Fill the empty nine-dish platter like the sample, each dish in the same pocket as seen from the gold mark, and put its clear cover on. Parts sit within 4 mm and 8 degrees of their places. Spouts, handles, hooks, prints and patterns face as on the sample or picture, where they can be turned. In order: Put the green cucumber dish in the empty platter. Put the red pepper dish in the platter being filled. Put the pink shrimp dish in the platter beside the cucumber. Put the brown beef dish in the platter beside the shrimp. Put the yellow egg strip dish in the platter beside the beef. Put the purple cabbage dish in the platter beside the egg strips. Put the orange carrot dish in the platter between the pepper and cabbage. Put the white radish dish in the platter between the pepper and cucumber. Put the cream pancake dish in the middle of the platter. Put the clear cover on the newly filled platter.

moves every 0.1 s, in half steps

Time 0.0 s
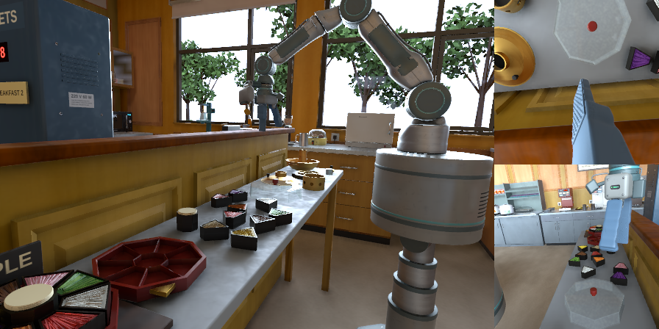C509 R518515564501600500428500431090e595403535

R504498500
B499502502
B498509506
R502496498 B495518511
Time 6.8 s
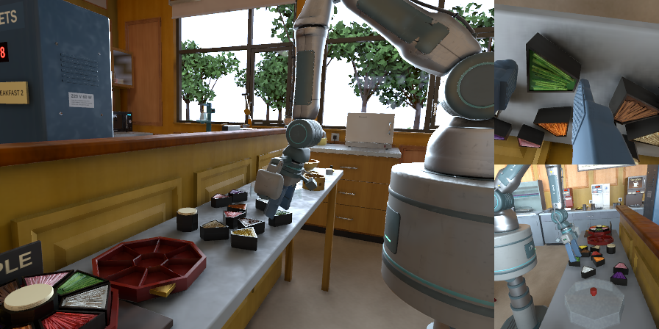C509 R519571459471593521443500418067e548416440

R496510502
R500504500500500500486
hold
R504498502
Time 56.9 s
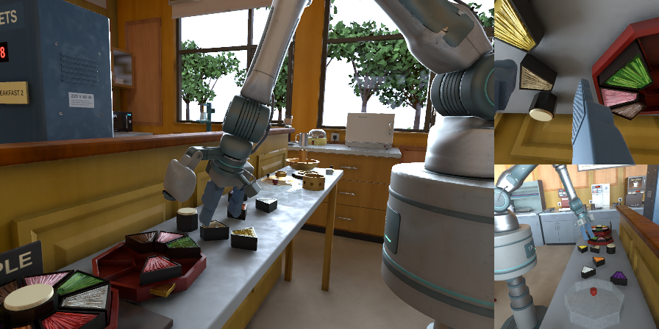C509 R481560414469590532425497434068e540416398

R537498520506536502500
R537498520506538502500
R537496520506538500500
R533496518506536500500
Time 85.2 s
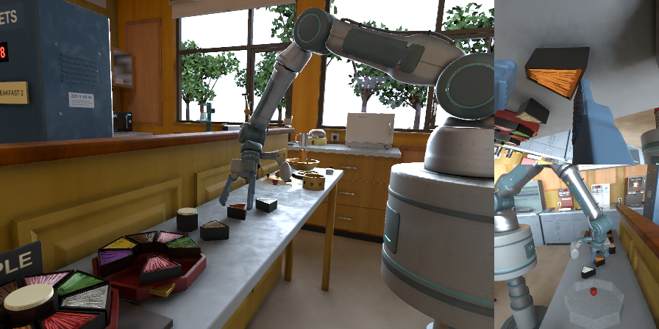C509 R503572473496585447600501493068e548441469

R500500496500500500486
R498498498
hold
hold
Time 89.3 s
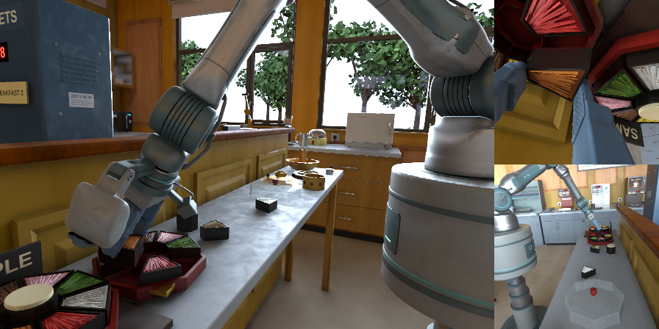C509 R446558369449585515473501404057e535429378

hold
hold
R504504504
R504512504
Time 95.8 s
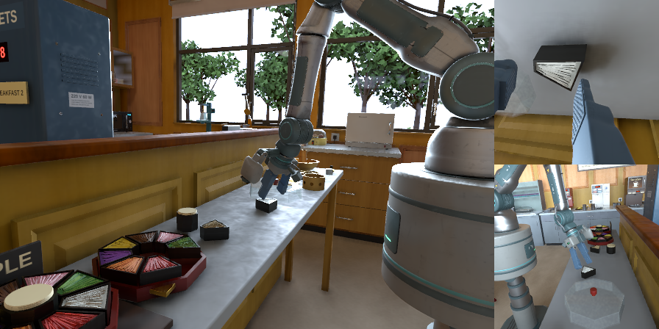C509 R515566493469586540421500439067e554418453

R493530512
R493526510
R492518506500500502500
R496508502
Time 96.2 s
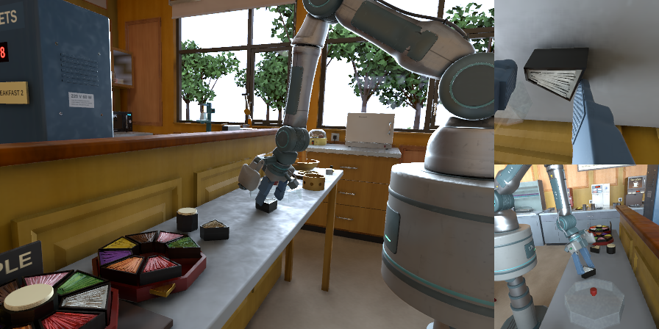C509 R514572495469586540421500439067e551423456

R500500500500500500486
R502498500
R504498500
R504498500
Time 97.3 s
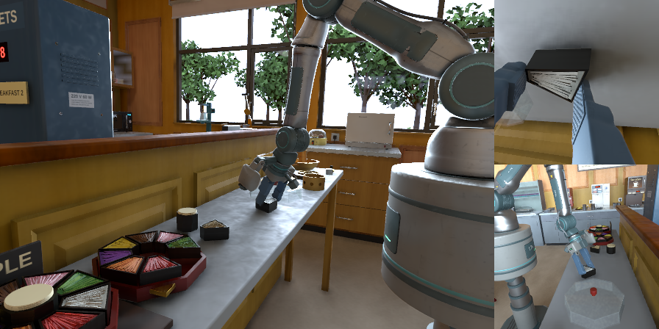C509 R514571496469586540421500439057e552423456

R497440486500486500500
R492428474500474500500
R487436459500466500500
R483456445500462500500
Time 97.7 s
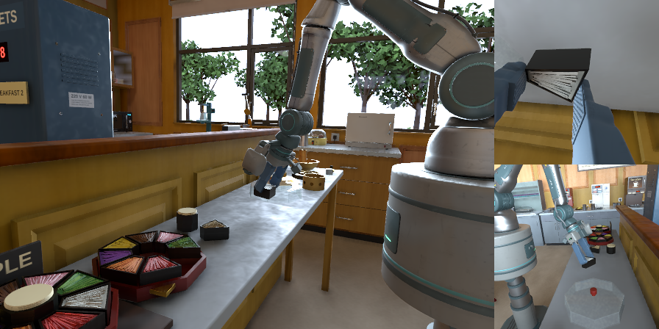C509 R512558491462586535432500427057e559412451

R476478431500460500500
R471490424500460500500
R471498418500460500500
R471498416500460502500
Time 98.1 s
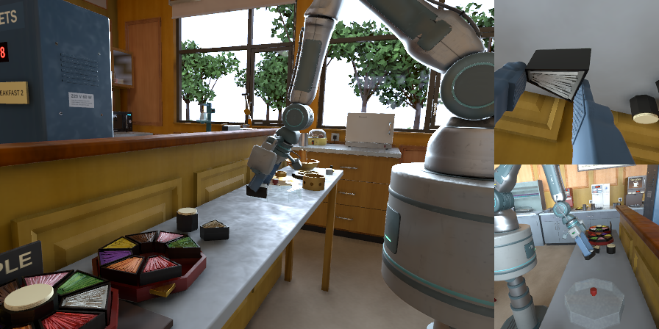C509 R506556476454586523456500410057e559409446

R471498416498460502500
R473498416498460500500
R473498416500458500500
R473498416500458500500
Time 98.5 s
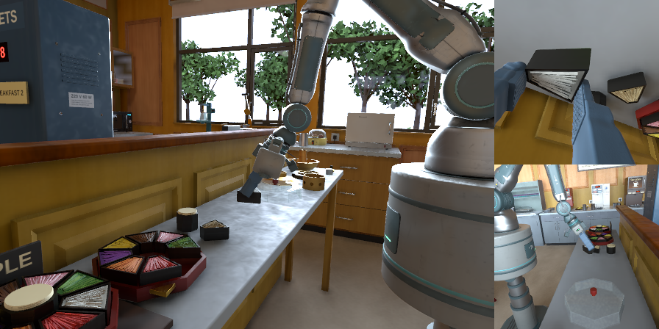C509 R500556458449586508484500401057e556409440

R473498416498460500500
R475498415498460500500
R475498415498460500500
R475498415500460502500
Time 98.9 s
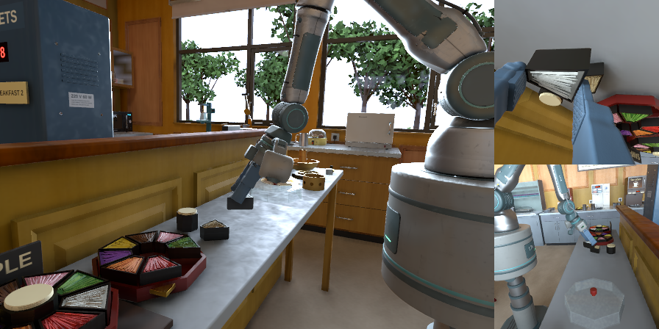C509 R495556443449586495510500401057e553409434

R475498415500458502500
R475498417498458500500
R475498417498460500500
R475498417500460500500
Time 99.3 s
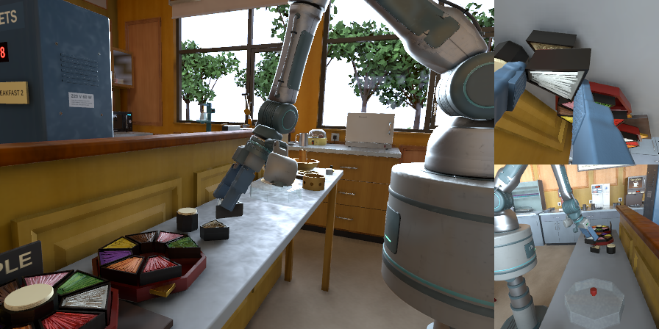C509 R489556423454586478543499410057e549410428

R477496417500460500500
R477496419500460500500
R477498419498460500500
R477498419498460500500
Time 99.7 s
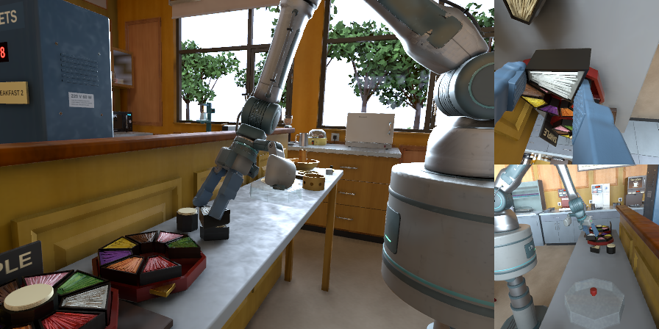C509 R483556406463586465567499426057e544413421

R479496419500460502500
R479496421500460502500
R481498427500460500500
R484498437498460500500
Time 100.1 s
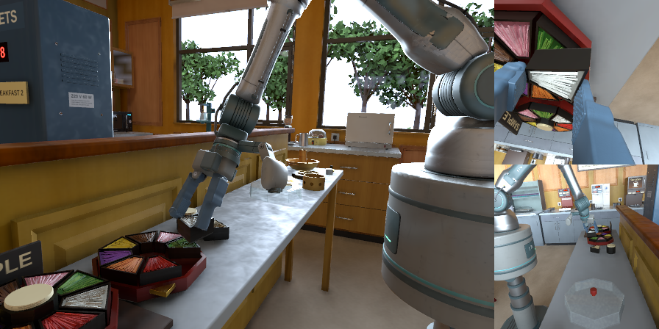C509 R479556391473586457584500446057e540416414

R489498451498462502500
R494500464500466500500
R497506482500478500500
R501510492500488500500
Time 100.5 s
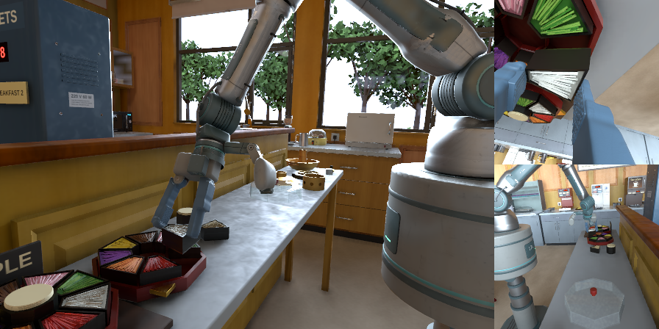C509 R476557381486586451596499471057e536421410

R502506498
hold
hold
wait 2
R504498504
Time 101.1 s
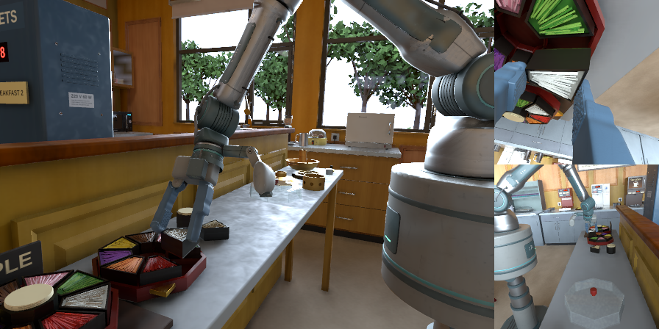C509 R476558381487586451596499473057e535422410

R504498506
hold
hold
hold
R502504500
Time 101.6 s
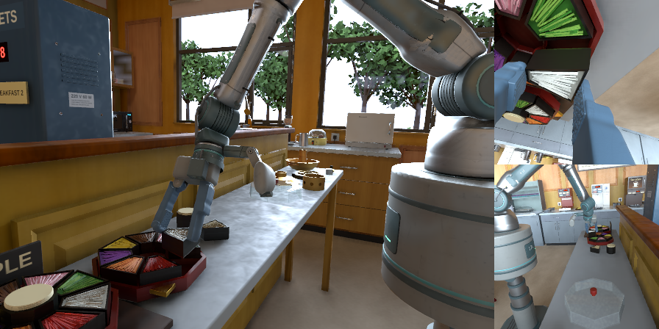C509 R476558381487586451596499473057e535422411

R504512498
R504522498
R502526500
R502528502
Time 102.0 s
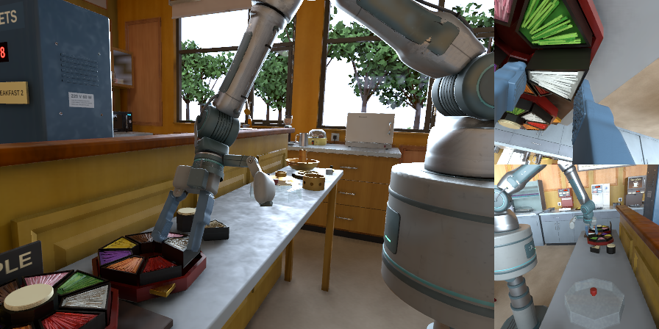C509 R476564381487586451596499473057e533425410

R502526502
R502520502
R502514500
R502508500
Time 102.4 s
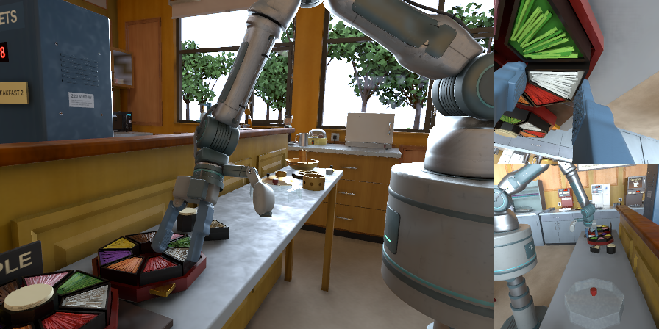C509 R476568381487586451596499473057e531429411

R502504502
R504502502
R504500502500500502510
R506498500
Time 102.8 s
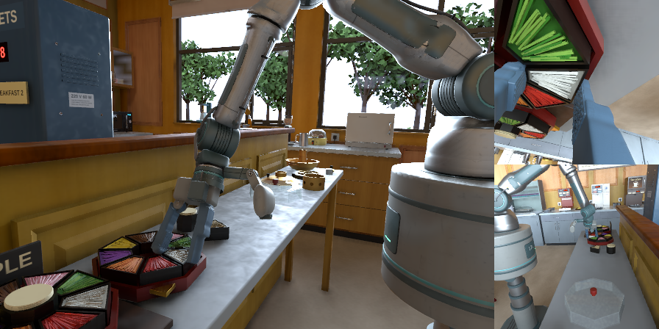C509 R477569381486586451596500473064e530429411

R506496500500500500500
hold
hold
hold
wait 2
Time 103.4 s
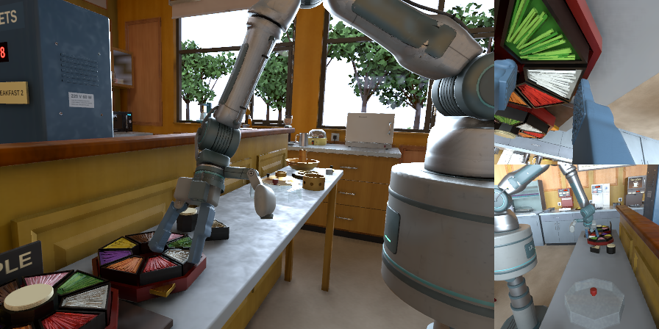C509 R477569381486586451596500473068e530429411

R502484500
R502468502
R502456504500504500500
R503456510498508500500
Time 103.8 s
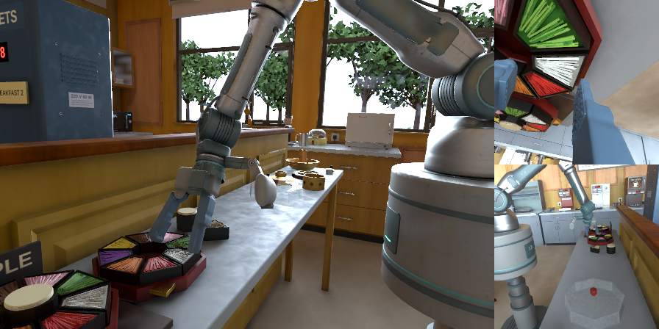C509 R477563381485586451596500471068e533425411

R498468526498518500500
R493484547496528500500
R488492563496534500500
R489494573496536500500
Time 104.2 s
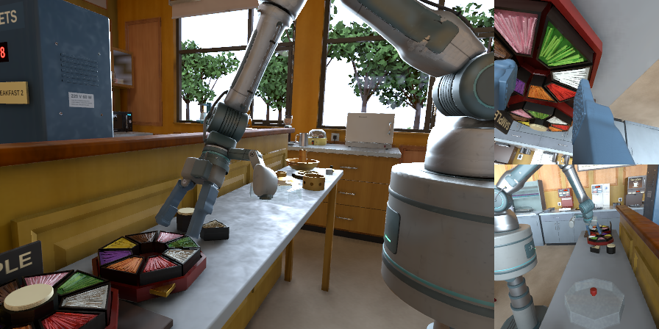C509 R474560392475585453588499452068e536421415

R487492577496536500500
R487492579496536500500
R487492579498536500500
R487492579498536500500
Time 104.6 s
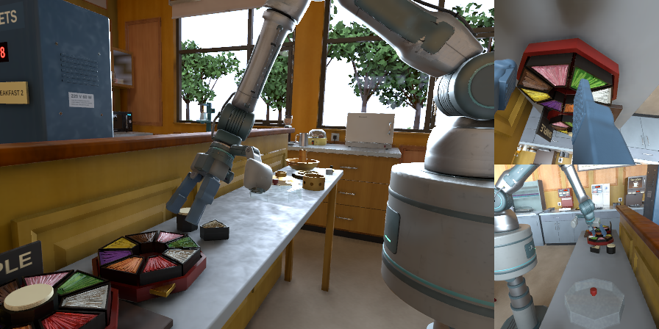C509 R471559408464584459572497430068e538420424

R487492579498538498500
R487492579496538498500
R487492577496536500500
R489492579498536500500
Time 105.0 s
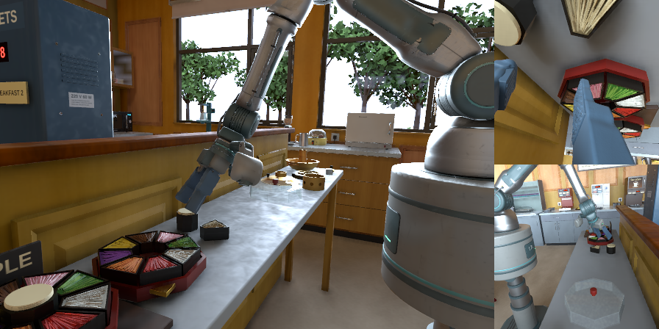C509 R468557425455583468550494414068e541420431

R489492579498536498500
R489492575496536498500
R490496565496536498500
R493498551498532498500
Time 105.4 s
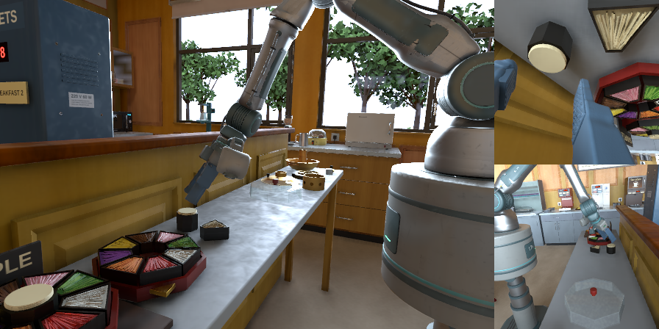C509 R465557440449583478526490404068e542420436

R496504530500520498500
R499508512500510500500
R500506502
R502500500
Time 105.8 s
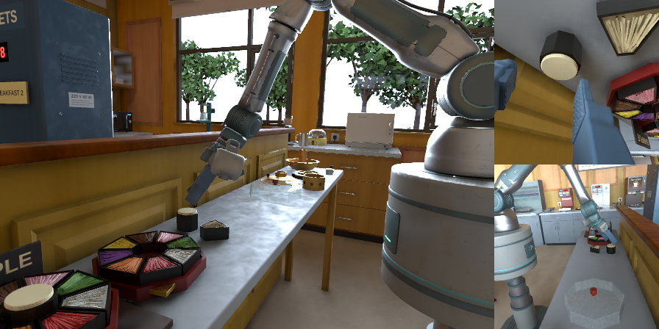C509 R465558443448583482519490402068e542421437

hold
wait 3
R502498496
hold
hold
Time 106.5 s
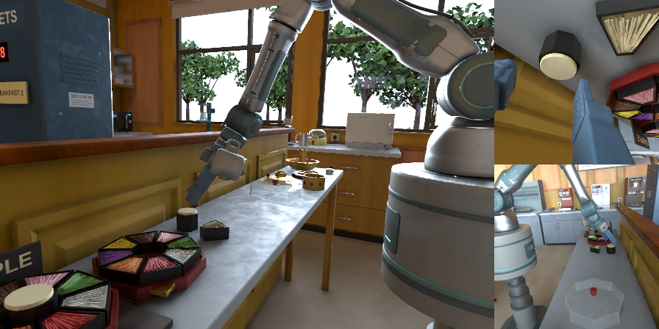C509 R465558442448583482519490402068e542421437

R502498498
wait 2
R496508498
R490520495500502498500
R484530493
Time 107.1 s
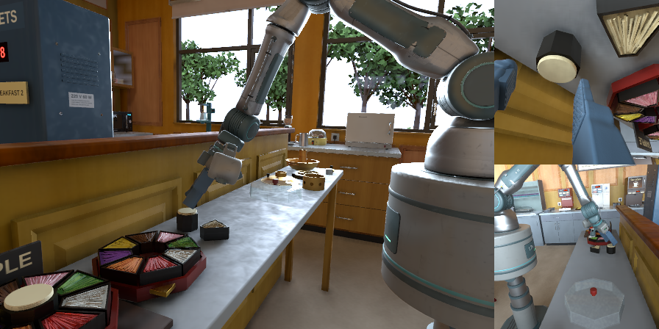C509 R463561442449584482518490402068e540423437

R481530491
R486526493
R490518495
R494510496
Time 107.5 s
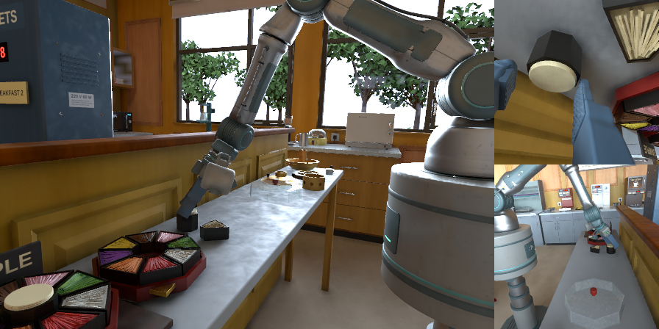C509 R460567441449584482518490402068e536428436

R498502498500500502484
R502498500
R502498502
R502498502
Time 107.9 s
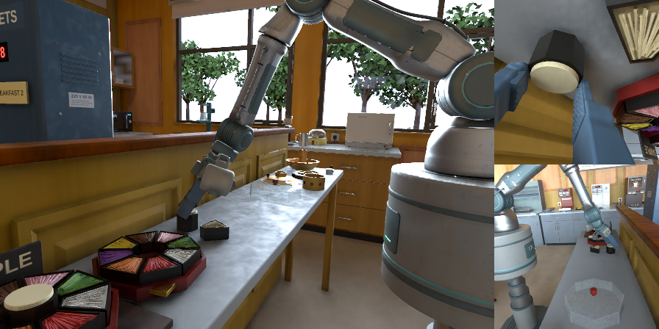C509 R459567441448584482518490402055e536429437

hold
R502498500500500500496
hold
hold
hold
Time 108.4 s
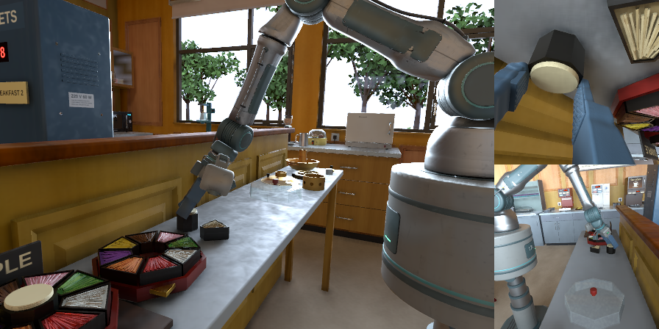C509 R459567441448584482518490402055e536429437

R504484496
R503466492
R500440472500496500500
R499426448500490500500
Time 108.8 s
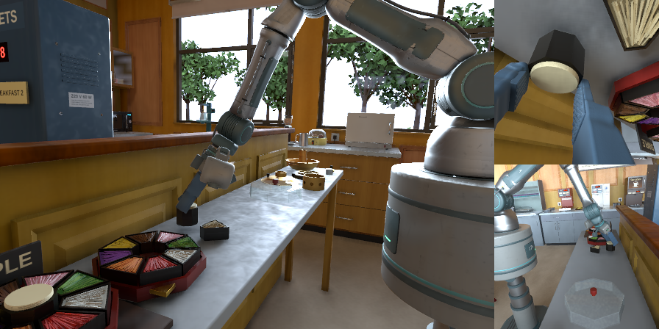C509 R459561439448583481519490402055e538424434

R495434422502486500500
R494456404500486500500
R494478396500486500500
R494490396500484500500
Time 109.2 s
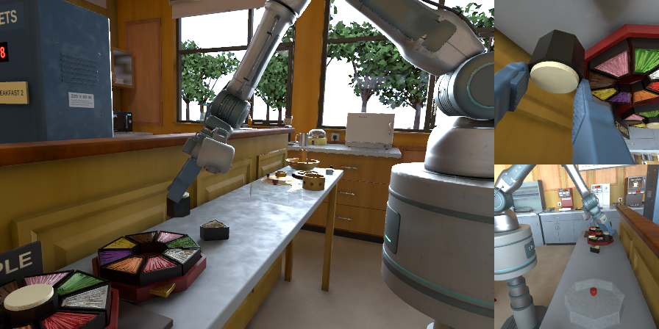C509 R458551420450584477528491405055e541417423

R496498396498484500500
R496498398498484500500
R496498398498484500500
R496496400500484500500
